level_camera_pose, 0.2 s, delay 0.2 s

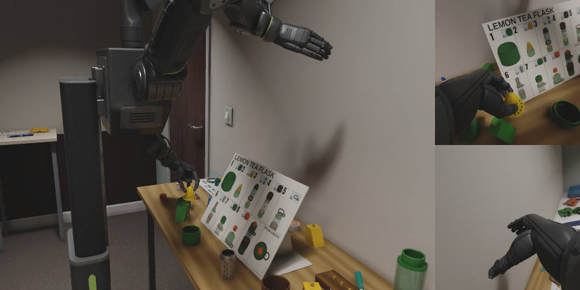R 253 -30 980, 64 43 63, 69 4 -73, 81, tips 13 -10 103, 18 89 104, 3 90 105, -11 90 102, -24 88 86. L -92 454 1180, 20 88 -43, -91 0 -42, 21, tips 13 -22 104, 20 -55 105, 5 -56 105, -9 -36 47, -18 -35 42. Base. Camera 586, 0 24 97, 100 -2 0
R563493495564543563569504427081t500500500i500500500m500500500r500500500l500500500 L477614545520588457409500458021t500500500i500500500m500500500r500500500l500500500 B500500500

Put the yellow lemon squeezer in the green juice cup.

L479615518511588453403500476007t501484495i499509497m500508497
